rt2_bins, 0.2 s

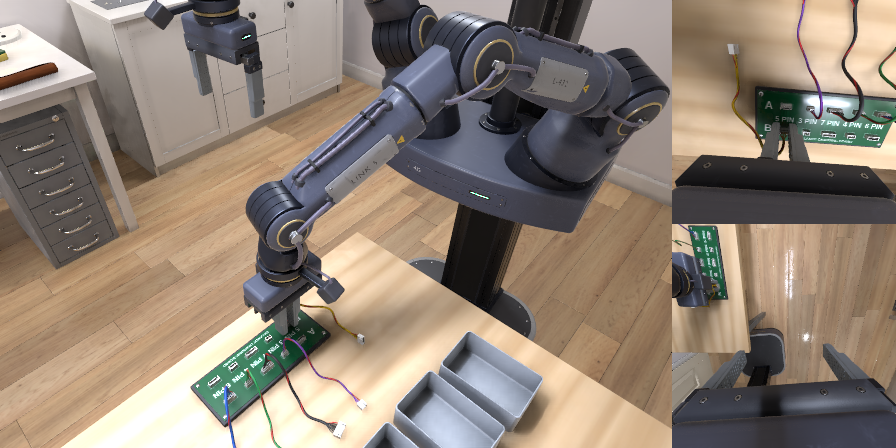R 471 -275 293, 0 0 -100, 0 -100 0, 110. L 599 -57 29, 0 -3 -100, 100 -9 0, 12. Camera 906 283 634, -59 -46 -66, -62 78 0

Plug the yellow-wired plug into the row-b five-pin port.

0 128 128 128 128 128 128 0 128 128 127 128 129 128 202
